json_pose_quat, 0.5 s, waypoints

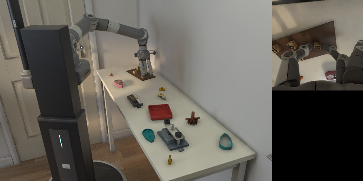R 618 -334 39, -5 -2 -100, -93 -38 6, 34, tips 0 -30 176, 30 123 158, 0 28 178, -30 122 159. Base. Camera -1171 -641 749, 88 19 -43, 18 -98 -5
{"arm": {"position": [0.618, -0.334, 0.039], "rotation": [0.022, 0.829, -0.559, -0.017], "gripper": 0.034, "thumb": [0.000, -0.030, 0.176], "index": [0.030, 0.123, 0.158], "middle": [0.000, 0.028, 0.178], "ring": [-0.030, 0.122, 0.159]}, "base": [0.000, 0.000, 0.000]}

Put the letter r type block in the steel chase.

{"arm": {"position": [0.618, -0.334, 0.038], "gripper": 0.019, "thumb": [0.000, -0.023, 0.176], "index": [0.030, 0.125, 0.157], "middle": [0.000, 0.018, 0.178], "ring": [-0.030, 0.125, 0.157]}}
